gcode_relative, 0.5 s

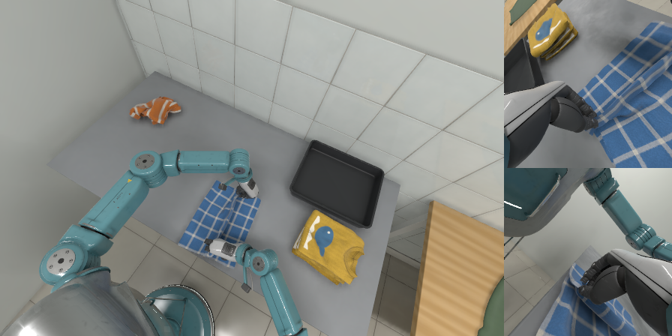R 406 101 828, -18 36 -92, -43 81 40, 0, tips 16 41 122, 21 55 124, 4 56 124. L 614 209 828, -19 35 -92, -44 81 40, 0, tips 15 -39 125, 20 -53 126, 4 -52 126. Base. Camera 381 -50 1692, 35 33 -88, 77 -63 7

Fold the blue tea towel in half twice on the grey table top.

T1 G91 G1 X9.8 Y-18.7 Z-13.4 A3.1 B1.6 C0.0 S0.0
T2 G91 G1 X11.0 Y-18.7 Z-13.0 A3.1 B1.7 C0.1 S0.0
